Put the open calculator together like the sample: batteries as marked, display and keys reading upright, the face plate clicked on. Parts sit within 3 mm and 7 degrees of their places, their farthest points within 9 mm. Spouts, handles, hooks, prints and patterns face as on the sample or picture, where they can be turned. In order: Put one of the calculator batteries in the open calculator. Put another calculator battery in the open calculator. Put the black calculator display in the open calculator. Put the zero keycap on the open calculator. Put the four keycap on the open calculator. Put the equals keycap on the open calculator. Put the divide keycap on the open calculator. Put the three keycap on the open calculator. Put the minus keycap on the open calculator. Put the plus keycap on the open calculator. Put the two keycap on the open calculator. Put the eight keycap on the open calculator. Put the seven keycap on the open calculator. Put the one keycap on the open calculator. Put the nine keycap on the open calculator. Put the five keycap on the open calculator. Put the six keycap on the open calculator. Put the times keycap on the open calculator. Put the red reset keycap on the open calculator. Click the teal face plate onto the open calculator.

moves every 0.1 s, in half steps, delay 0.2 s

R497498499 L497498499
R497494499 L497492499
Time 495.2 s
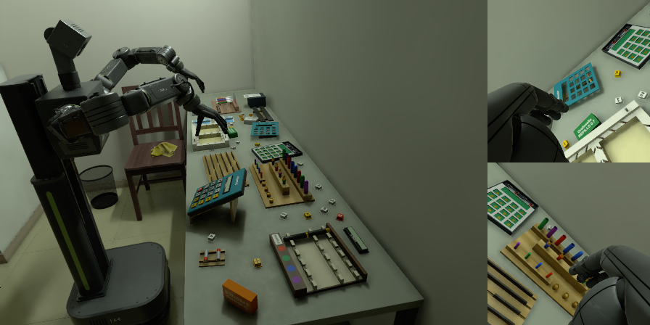C527 R463596510500600500598500521081t513490603i518589604m503590605r489590602l476588586e408551436 L431585622500600500402500479081t513510603i518411604m503410605r489410602l476412586e344547657

R497480499e501482502 L497478499e502480499
R499460498e501464502 L499460498e502462499
R499444498e501450502 L499446498e503448498
R497438499e501446502 L497440499e503446498
R497442499e501448502 L497442499e502448499
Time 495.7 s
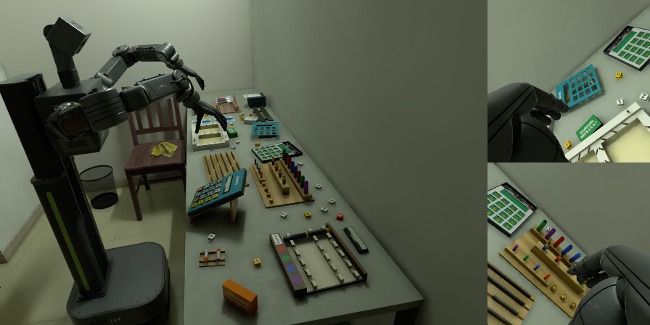C527 R463591510500600500598500521081t513490603i518589604m503590605r489590602l476588586e408546436 L431580622500600500402500479081t513510603i518411604m503410605r489410602l476412586e344542657

R497454499e503452501 L497454499e503452501
Re503466501 Le503464501
hold
hold
hold
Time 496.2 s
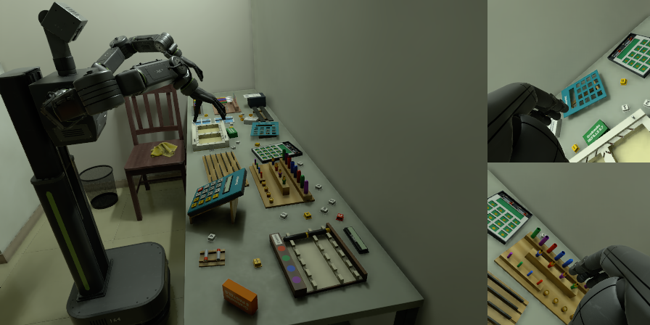C527 R463582510500600500598500521081t513490603i518589604m503590605r489590602l476588586e408537436 L431572622500600500402500479081t513510603i518411604m503410605r489410602l476412586e344533657

hold
L497496499
Lr500501500
Li501500500m501500500r500517501l501507503
Li502500500r501544490l503531505
Lm502500500r502553464l506551489
Lr502538456l505546465
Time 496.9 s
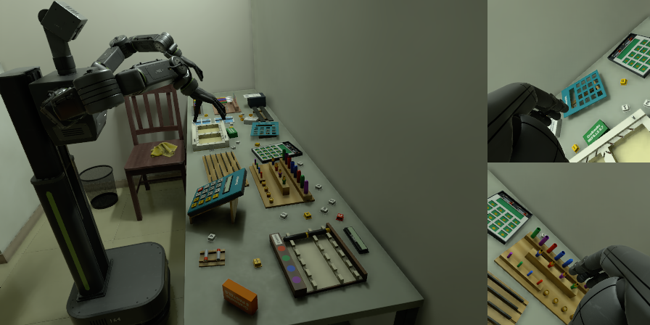C527 R463582510500600500598500521081t513490603i518589604m503590605r489590602l476588586e408537436 L431572622500600500402500479081t513510603i518411604m504410605r490420603l477417588e344533657

Ll504524460
Ll501504475
Ll500500493
Lr500499496l500499497
B504494494
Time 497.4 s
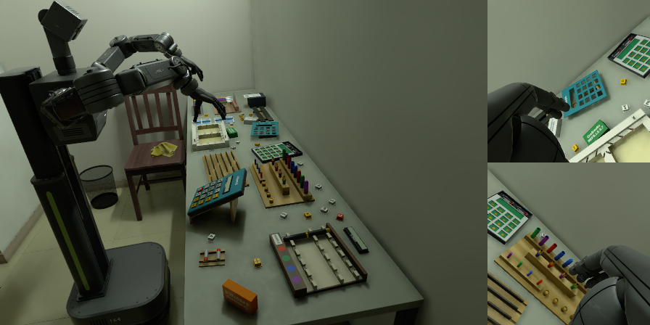C527 R463582510500600500598500521081t513490603i518589604m503590605r489590602l476588586e408537436 L431572622500600500402500479081t513511603i520411604m505410605r492467559l482468552e344533657

Ll500500499 B512483485
B520470475
B527459466
B531452460
B533449457
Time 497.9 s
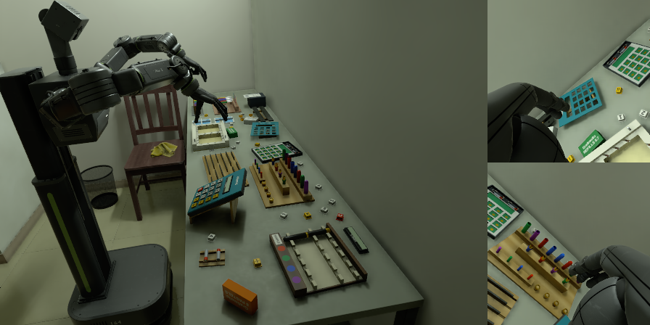C527 R468582497500600499599500516081t513490603i518589604m503590605r489590602l476588586e411537421 L442572610500600499401500484081t513511603i520411604m505410605r492466555l482468551e362532646

B532449457
B530453461
B525461467
B519472475
B511484485
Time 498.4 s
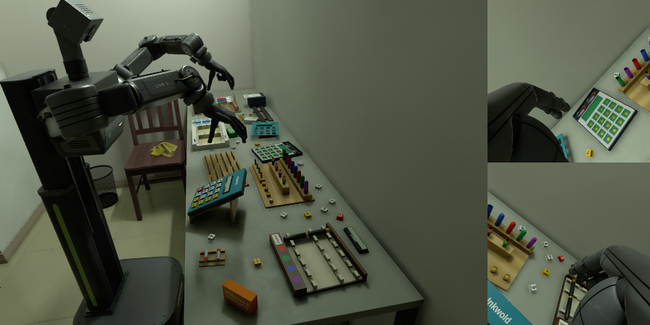C527 R484583448500600500600500500081t513490603i518589604m503590605r489590602l476588586e414537388 L476572564500600501400500500081t513511603i520411604m505410605r492466555l482468551e398533618

R494494510 B506493493
B509492491
B519483482
B530472471
B539464463
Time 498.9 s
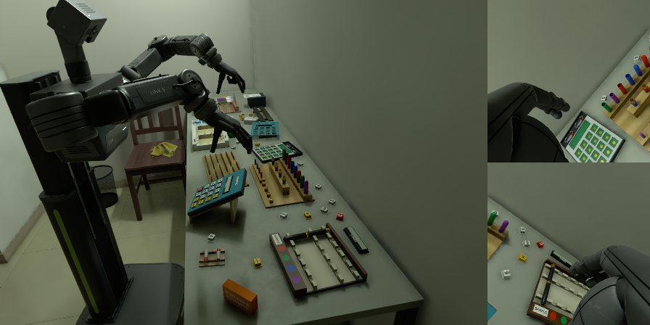C527 R485581439500600499600500496081t513490603i518589604m503590605r489590602l476588586e415537377 L482571555500600499400500504081t513511603i520411604m505410605r492466555l482468551e410533608

B544459458
B545458456
B543460458
B538465463
B530472470
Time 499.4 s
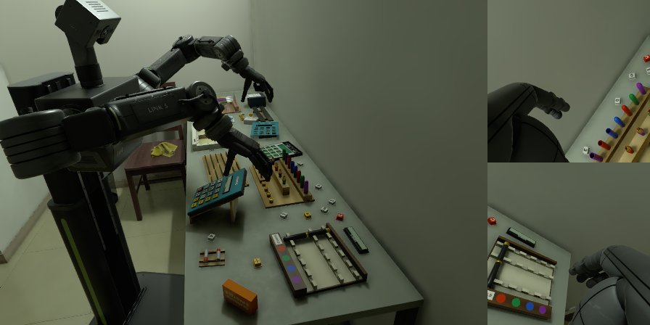C527 R498583398499600500598501482081t513490603i518589604m503590605r489590602l476588586e417537348 L512572513499600501402499518081t513511603i520411604m505410605r492466555l482468551e447533577

B520481480
B509491491
hold
hold
hold
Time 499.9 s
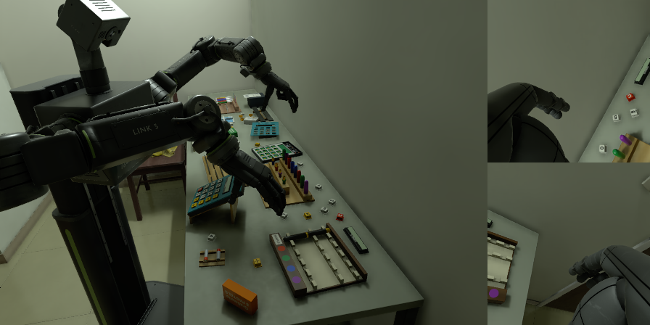C527 R500583376500600500597500474081t513490603i518589604m503590605r489590602l476588586e417537335 L523572489500600501403500526081t513511603i520411604m505410605r492466555l482468551e461533562

hold
hold
hold
hold
hold
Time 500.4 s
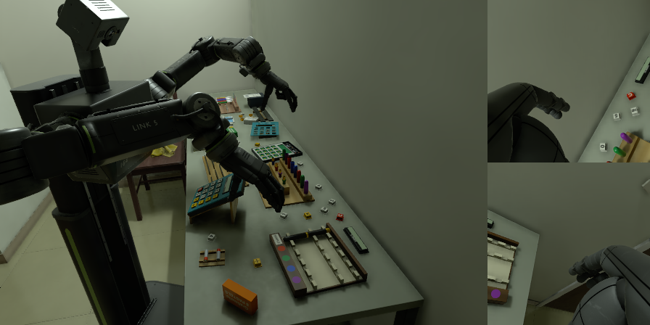C527 R500583376500600500597500474081t513490603i518589604m503590605r489590602l476588586e417537336 L523572490500600500403500526081t513511603i520411604m505410605r492466555l482468551e461533562

hold
hold
hold
L480512482500514500500t500495501i500508501m500505500
L459524462500530500500t500490501i500513501m500511500
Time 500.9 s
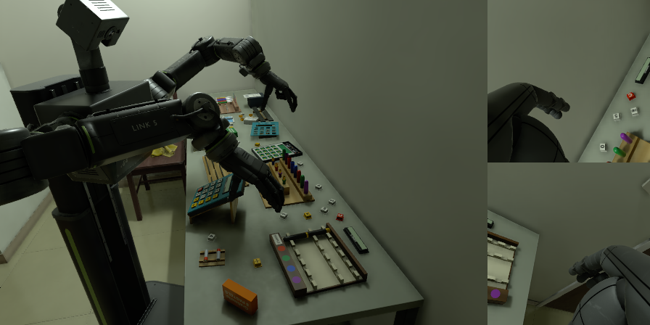C527 R500582377500600500597500474081t513490603i518589604m503590605r489590602l476588586e417537336 L523572491500600500403500526081t513511603i520411604m505410605r492466555l482468551e461533562

L436540440500542500500t500489501i500514501m500512500
L424548427500546500500t500487500i500511500m500512500
L417556419500546500500t500488500i500511500m500512500e520500483
L415558416500546500500t500488500i500511500m500512500e525494476
L412558415498546501500t500487500i500511500m500512500e532492467
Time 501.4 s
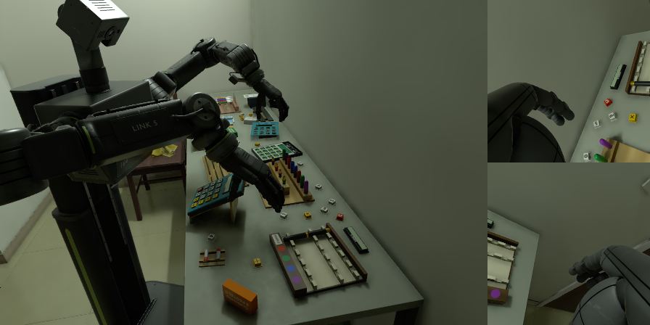C527 R500582377500600500597500474081t513490603i518589604m503590605r489590602l476588586e417537336 L511580479500600501414500550054t513495604i520430606m505427605r492466555l482468551e463534561

L411558413498546501500t500489500i500512500m500512500e540492458
L411558413498546501500t500490500i500506500m500511500e547492449
L411560413498546501500t500492500i500506500m500505500e552494439
L412560415498546501500t500497500m500504500e554498431
L412560415498546501500i500502500m500501500
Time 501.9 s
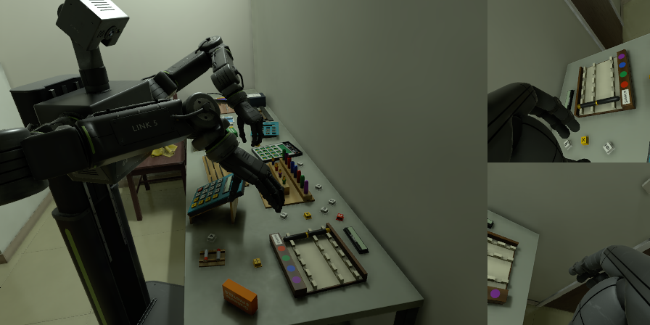C527 R500582377500600500597500474081t513490603i518589604m503590605r489590602l476588586e417537336 L495591462501600501432500574024t513480605i520443606m505443605r492466555l482468551e471532552

L416558417498546501500t500494499i500504499m500505499r500500499l500499499
L419554422498546501500t500498500i500500499m500501500r500499500
L430546432498546501500i500499500r500500501
L441538444498544501500r500500501
L462524464498532501500
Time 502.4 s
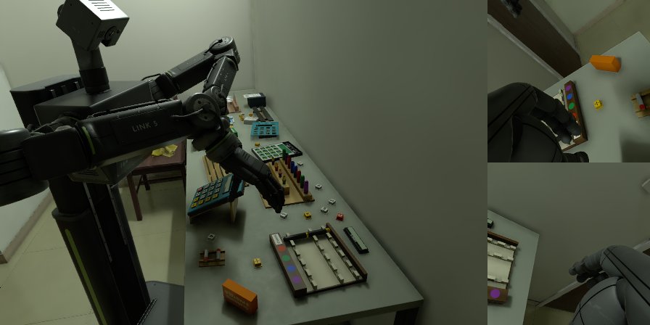C527 R500582376500600500597500474081t513490603i518589604m503590605r489590602l476588586e417537336 L476604444501600500463500593016t513475604i520446605m505446605r492466555l482467550e482534535

hold
hold
hold
L497498502500500500500
hold
